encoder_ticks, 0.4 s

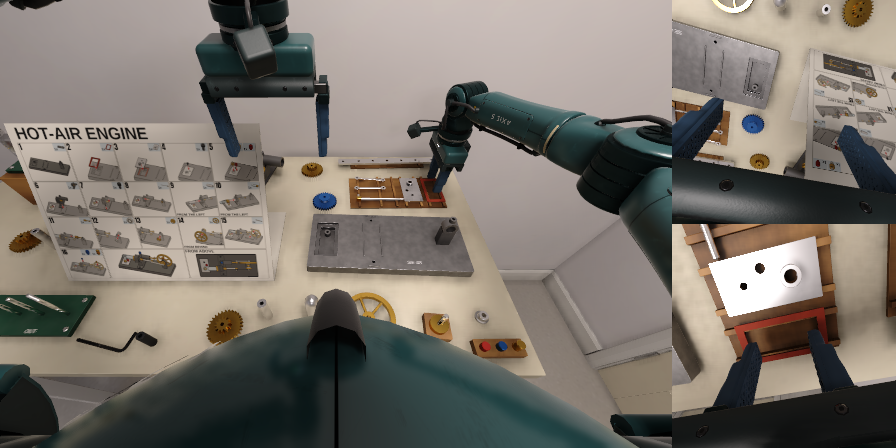R joints 83 25 -94 45 -90 81 110, 622 -258 42, 0 0 -100, 100 1 0, 45. L joints 114 28 -91 101 -67 97 -106, 409 79 285, 0 0 -100, 0 100 0, 110. Torso joints 379. Base. Head 0 50. Camera 106 0 482, 64 0 -77, 0 -100 0
2993,2333,982,2563,1027,2967,3295,45,3349,2371,1018,3193,1288,3148,838,110,379,0,0,2048,2049,2618

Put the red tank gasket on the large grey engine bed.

2970,2325,978,2547,1021,2945,3292,45,3349,2371,1018,3193,1288,3148,838,110,379,0,0,2048,2049,2618
